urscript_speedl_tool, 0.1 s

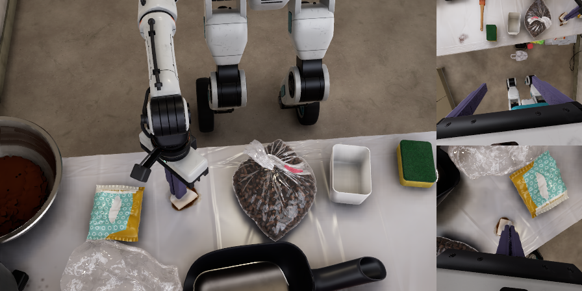R -78 941 463, 0 100 -1, -74 1 68, 3. L 312 588 754, 0 100 0, -100 0 -8, 128. Camera 958, 0 86 52, 100 0 0

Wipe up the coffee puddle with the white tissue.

speedl(in_tool([0.004, -0.023, 0.004, 0.06, 0.04, 0.00]), a=5) # right
rq_move(244) # right
speedl(in_tool([0.000, 0.000, 0.000, 0.00, 0.00, 0.00]), a=5) # left
rq_move(0) # left
